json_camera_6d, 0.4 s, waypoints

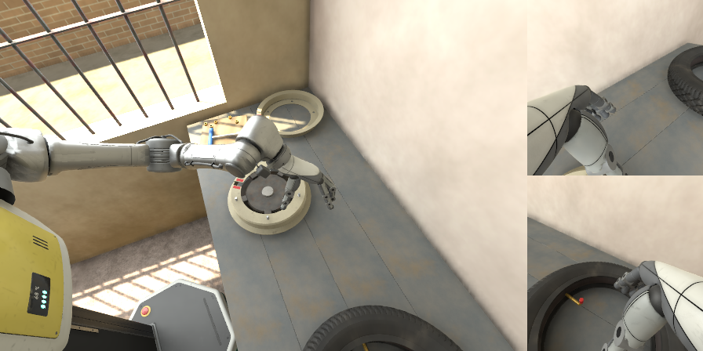R 223 434 415, -6 32 94, 89 -41 20, 104, tips 9 -10 133, 25 112 135, 6 113 135, -11 113 131. L 114 79 686, 9 84 54, -100 10 2, 104, tips 9 10 133, 25 -112 135, 6 -113 135, -11 -113 131. Base. Camera 768, -12 -59 -80
{"right": {"position": [0.223, 0.434, 0.415], "rotation": [-0.448, -0.854, 0.265, 0.892, -0.407, 0.196], "gripper": 0.104, "thumb": [0.009, -0.010, 0.133], "index": [0.025, 0.112, 0.135], "middle": [0.006, 0.113, 0.135], "ring": [-0.011, 0.113, 0.131]}, "left": {"position": [0.114, 0.079, 0.686], "rotation": [0.037, 0.542, -0.840, -0.995, 0.096, 0.019], "gripper": 0.104, "thumb": [0.009, 0.010, 0.133], "index": [0.025, -0.112, 0.135], "middle": [0.006, -0.113, 0.135], "ring": [-0.011, -0.113, 0.131]}, "base": [0.000, 0.000, 0.000]}

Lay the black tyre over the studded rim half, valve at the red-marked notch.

{"right": {"position": [0.222, 0.434, 0.415], "rotation": [-0.448, -0.854, 0.265, 0.892, -0.408, 0.196], "gripper": 0.104, "thumb": [0.009, -0.010, 0.133], "index": [0.025, 0.112, 0.135], "middle": [0.007, 0.113, 0.135], "ring": [-0.011, 0.113, 0.131]}, "left": {"position": [0.123, 0.110, 0.668], "rotation": [-0.006, 0.556, -0.831, -0.995, 0.079, 0.060], "gripper": 0.104, "thumb": [0.009, 0.010, 0.133], "index": [0.025, -0.112, 0.135], "middle": [0.006, -0.113, 0.135], "ring": [-0.011, -0.113, 0.131]}, "base": [0.000, 0.000, 0.000]}
